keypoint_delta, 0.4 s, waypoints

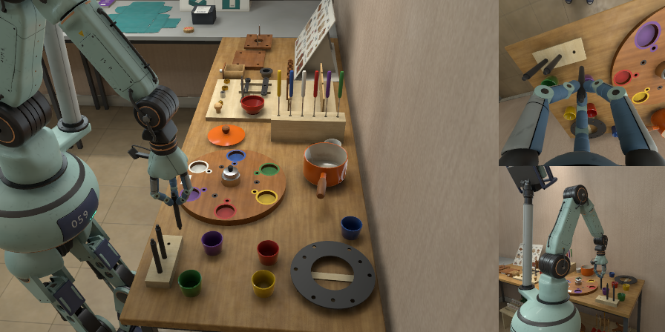R -202 708 782, 1 100 -1, 78 0 62, 7, tips 0 -12 146, 9 6 146, -10 6 146. Base. Camera 882, -2 62 79, 100 3 0

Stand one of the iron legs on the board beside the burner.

R541488518507501504497500495t500514493i481489488m518489488 B500500500
